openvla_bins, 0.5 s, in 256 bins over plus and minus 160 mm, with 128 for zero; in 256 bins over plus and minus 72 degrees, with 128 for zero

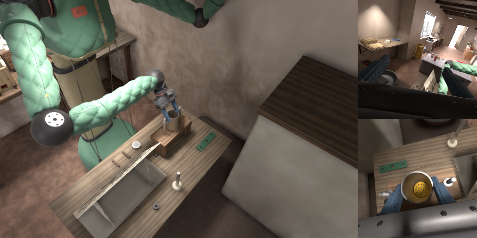R -30 -17 1138, 39 83 40, -64 56 -53, 57. L 279 -630 858, -22 78 -59, -97 -20 10, 110. Camera 1084, 6 -65 -76

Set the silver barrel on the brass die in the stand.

127 134 135 128 128 128 110 128 128 128 128 128 128 255
